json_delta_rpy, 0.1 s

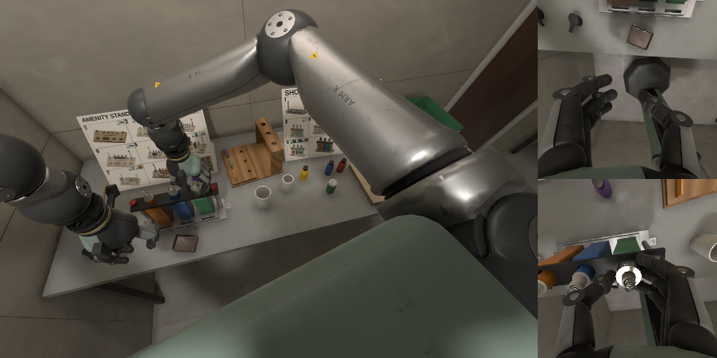R 554 21 175, -1 -1 -100, -27 -96 1, 33, tips 0 -24 145, 23 21 146, 0 26 147, -23 21 146. L 387 176 251, 1 0 -100, -22 -98 0, 30, tips 0 25 145, 23 -30 147, 0 -22 147, -23 -30 146. Base. Head -26 55. Camera 121 -30 743, 51 -25 -82, -43 -90 0

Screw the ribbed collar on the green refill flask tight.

{"right": {"position": {"x": 0.1, "y": -0.4, "z": -0.2}, "rotation": {"roll": -0.1, "pitch": 0.0, "yaw": -11.7}, "grip": 0.14, "thumb": {"thumb_x": 0.0, "thumb_y": 2.1, "thumb_z": -0.5}, "middle": {"middle_x": 0.0, "middle_y": -2.0, "middle_z": -0.2}, "ring": {"ring_x": 0.0, "ring_y": -0.7, "ring_z": -1.0}}}
